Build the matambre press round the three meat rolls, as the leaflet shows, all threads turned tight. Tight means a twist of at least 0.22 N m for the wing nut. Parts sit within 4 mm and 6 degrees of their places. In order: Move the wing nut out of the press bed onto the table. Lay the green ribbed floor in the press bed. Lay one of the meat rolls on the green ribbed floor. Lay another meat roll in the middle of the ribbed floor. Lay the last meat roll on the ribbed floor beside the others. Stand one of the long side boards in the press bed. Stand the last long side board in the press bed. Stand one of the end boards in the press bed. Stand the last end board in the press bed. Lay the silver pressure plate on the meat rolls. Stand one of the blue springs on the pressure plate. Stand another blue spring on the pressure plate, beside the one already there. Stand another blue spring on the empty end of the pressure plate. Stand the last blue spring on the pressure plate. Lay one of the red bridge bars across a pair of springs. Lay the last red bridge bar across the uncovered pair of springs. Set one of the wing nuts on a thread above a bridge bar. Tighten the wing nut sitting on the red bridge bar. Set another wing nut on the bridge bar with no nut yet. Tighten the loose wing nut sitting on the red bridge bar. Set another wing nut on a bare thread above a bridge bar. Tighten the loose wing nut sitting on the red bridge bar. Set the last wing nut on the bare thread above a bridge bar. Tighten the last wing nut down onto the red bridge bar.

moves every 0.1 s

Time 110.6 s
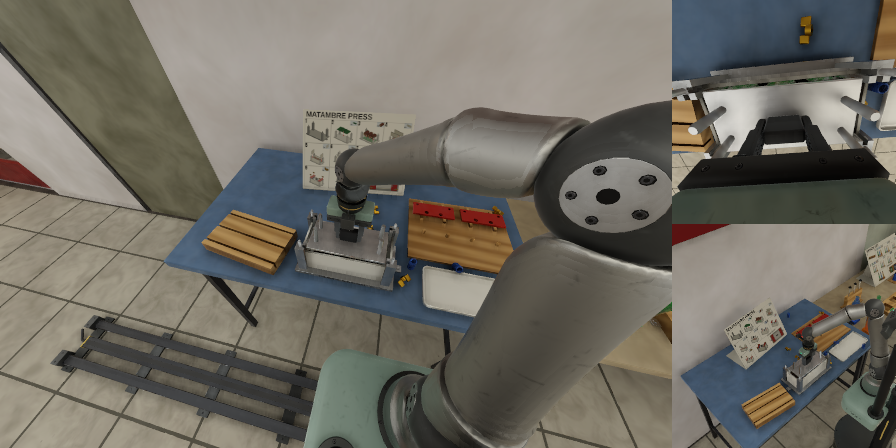C549 R511626345500600500597500477050e550522277 E512550

hold
R500500500
R500508500
R500516500
R500516500
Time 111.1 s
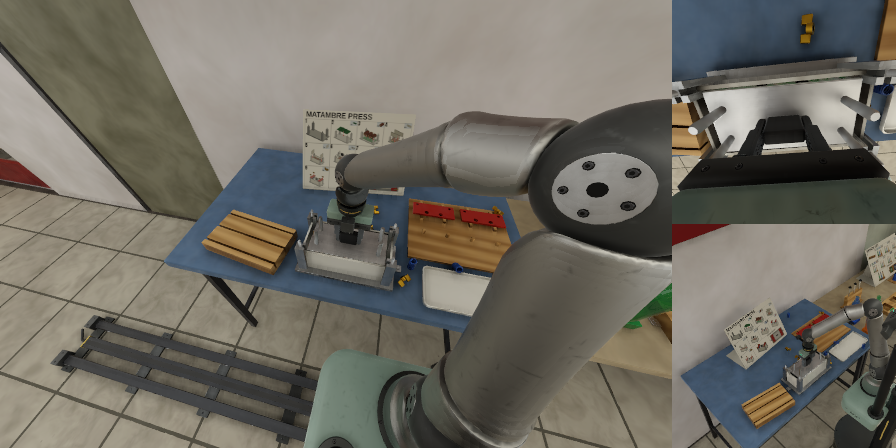C549 R511630345500600500597500477050e551523280 E512550

R500511500
R500505499
hold
R500498500
hold
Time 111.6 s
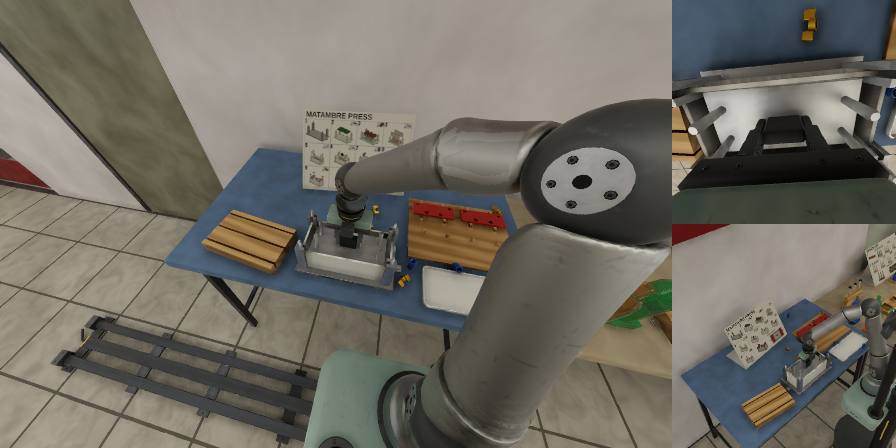C549 R511634345500600500597500477050e551524282 E512550

hold
hold
R500500500500500500512
hold
hold
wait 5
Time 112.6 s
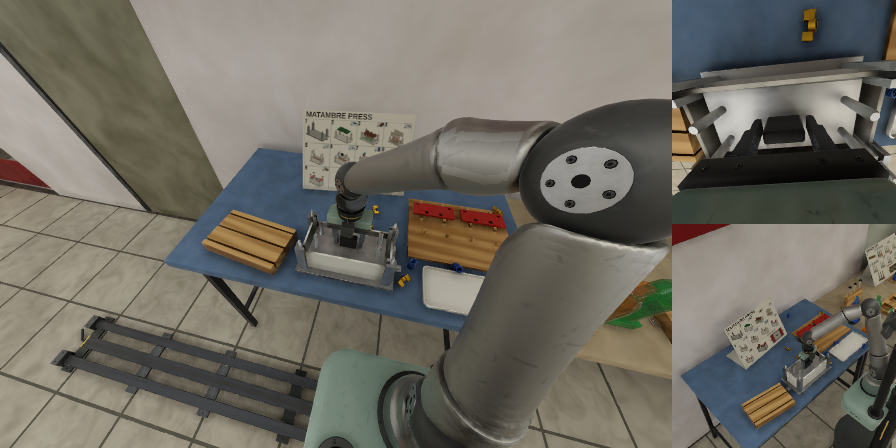C549 R511634345500600500597500477062e551524282 E512550

R500487500
R500473500500500500495
R500460499
R501452500500500500487
R502449500
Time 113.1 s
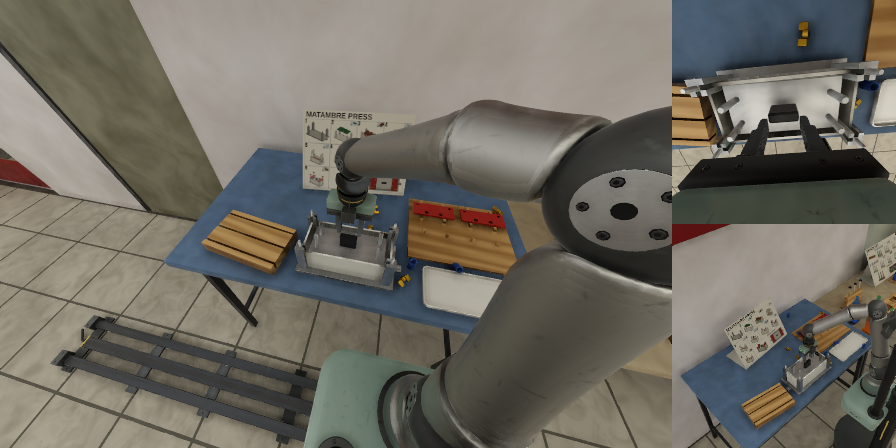C549 R511617345500600500597500477044e548521272 E512550

R506451499
R522464497
R539478494
R549490493
R552497492
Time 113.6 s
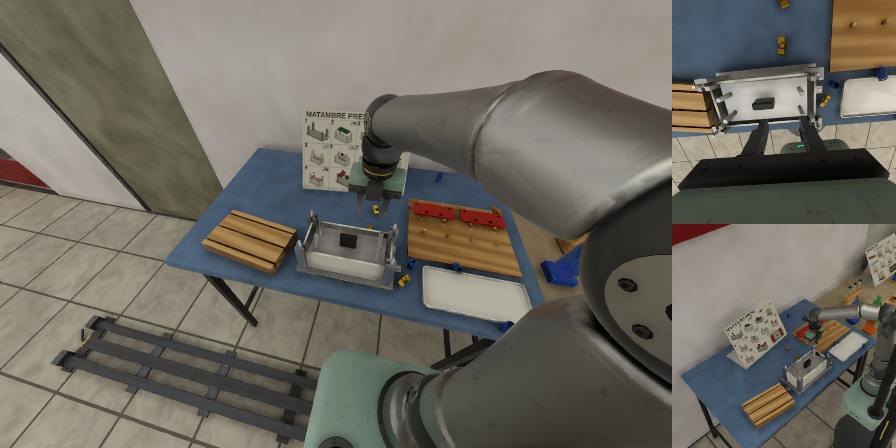C549 R526601343500600500597500477044e542518257 E512550

R552500493
R552502493
R551506493
R548514493
R537527494
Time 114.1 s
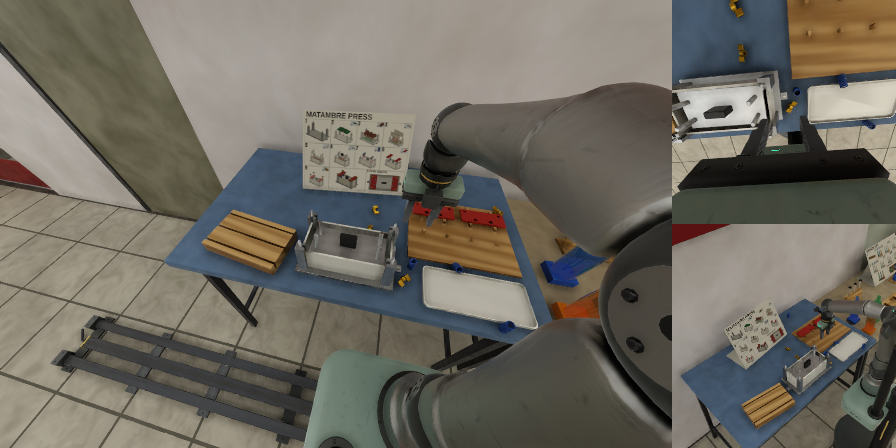C549 R554604339500600500597501477044e541518253 E512550

R525540496
R513548498
R505550499
R500547500
R499541500e523505522
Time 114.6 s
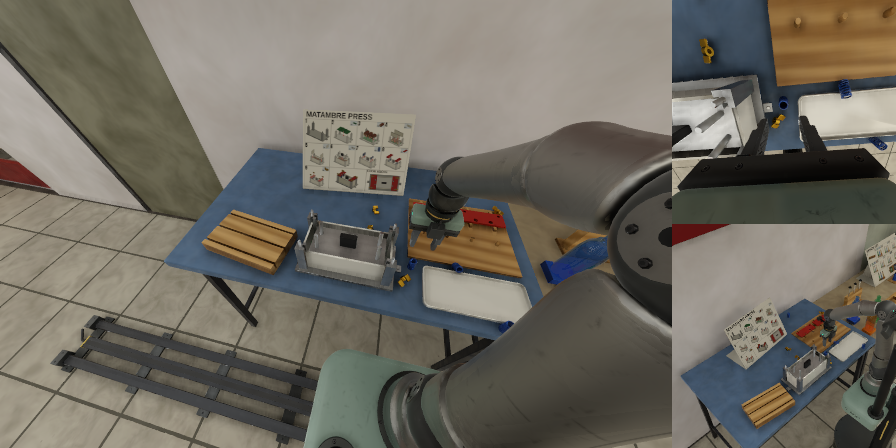C549 R561629338500600500597500477044e551519263 E512550

R499529500e518505516
R500517500
R499508500
hold
hold
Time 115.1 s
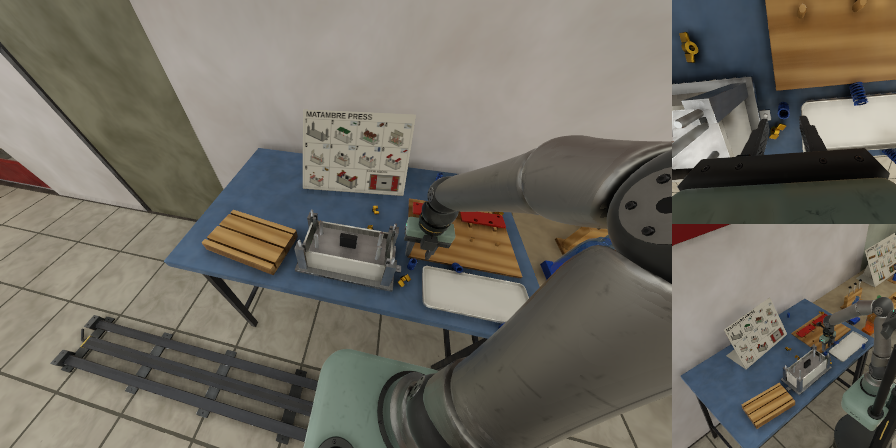C549 R561638338500600500597500477044e557521268 E512550

hold
hold
R500509500
R500518500
R500523501
R500523500
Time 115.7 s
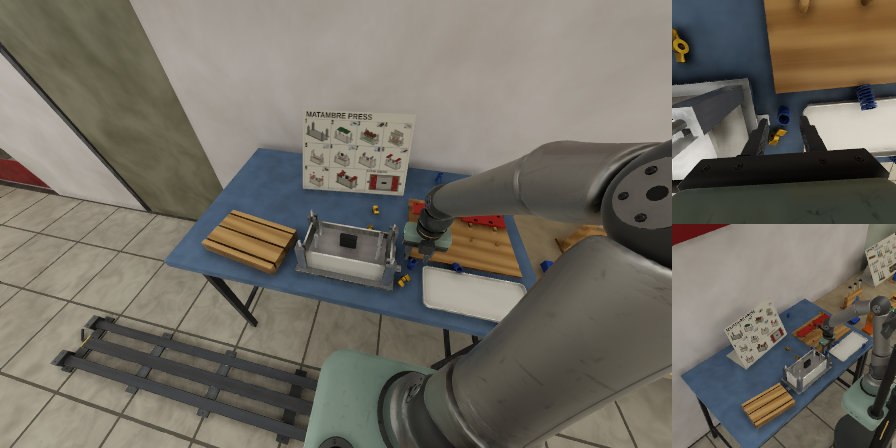C549 R561644338500600500597500477044e560522273 E512550

R500519500
R500514500
R500507500
R500502500
hold
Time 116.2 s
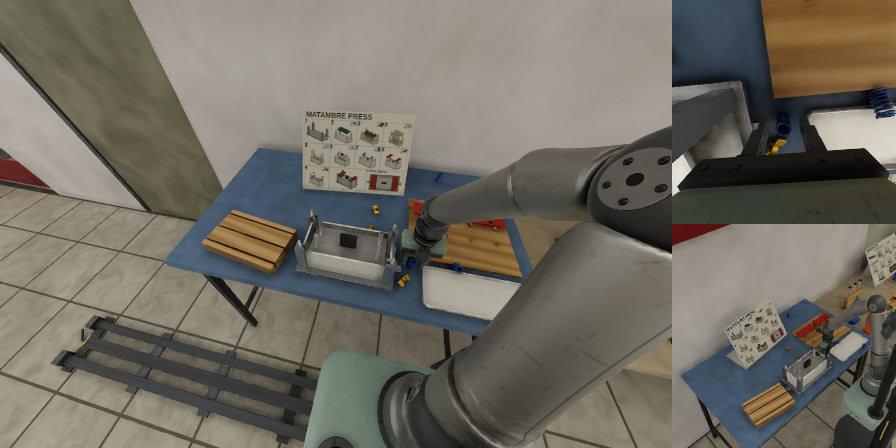C549 R561651338500600500597500477044e563524277 E512550

R500500500500500500460
R500500500500500500460
R500500500500500500460
R500500500500500500490
R500500500500500500490
R500500500500500500490
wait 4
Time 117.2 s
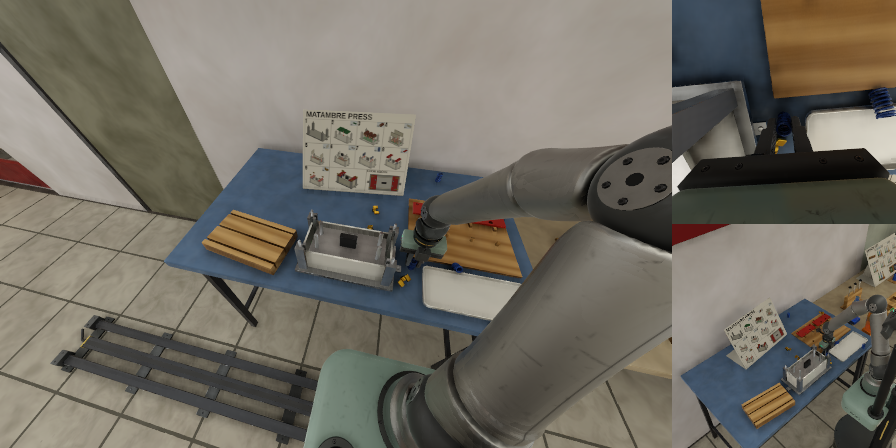C549 R561651338500600500597500477021e563524277 E512550

R499486500
R498471500
R494458500
R490451501
R486448501
